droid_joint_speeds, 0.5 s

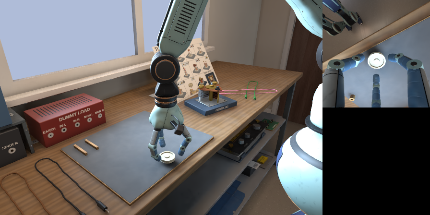R joints -34 31 121 -11 22 10, 323 236 849, 0 0 -100, 83 55 -1, 63, tips 0 -39 147, 34 20 146, -34 19 146. Torso joints 286. Base. Camera -57 641 1234, 64 -65 -40, -72 -69 -3

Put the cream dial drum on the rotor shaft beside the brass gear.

[0.01, 0.07, -0.01, -0.03, -0.06, 0.03, 0.56, 0.000, 0.000, 0.000, 0.000, 0.000, 0.000, 0.000, 0.000, 0.000, 0.000, 0.000, 0.000, 0.000]
